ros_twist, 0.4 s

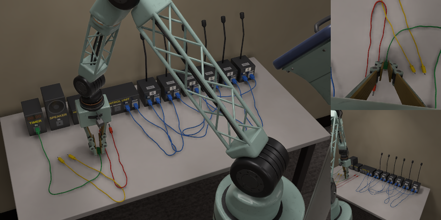R 412 -537 26, 0 0 -100, 100 -5 0, 15. Base. Camera 625 729 1317, -28 -70 -65, -93 37 0

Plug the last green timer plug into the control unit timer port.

twist: {linear: {x: -0.001, y: -0.001, z: 0.030}, angular: {x: 0.00, y: 0.00, z: 0.00}}
gripper: {position: 0.000}
cmd_vel: {linear: {x: 0.000, y: 0.000}, angular: {z: 0.000}}
